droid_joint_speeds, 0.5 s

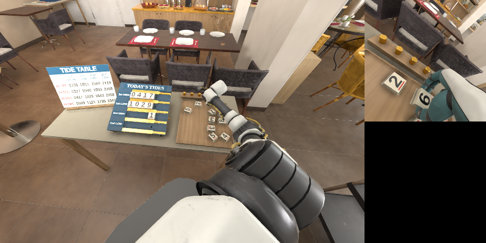R joints 13 48 72 24 -59 41, 450 -646 59, 1 1 -100, 68 -74 0, 36, tips 15 21 124, 24 72 125, 7 72 125, -10 40 60, -21 39 54. Torso joints 359. Base. Head -40 50. Camera 64 -56 674, 47 -41 -78, -64 -77 2

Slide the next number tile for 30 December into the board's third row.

[0.28, -0.63, 0.41, -0.98, -0.93, 1.21, 0.78, 0.000, 0.000, 0.000, 0.000, 0.000, 0.000, 0.000, 0.000, 0.000, -0.002, 0.003, -0.006, -0.001, 0.004, -0.006, 0.000, 0.000, 0.000, 0.000, 0.00, 0.00]
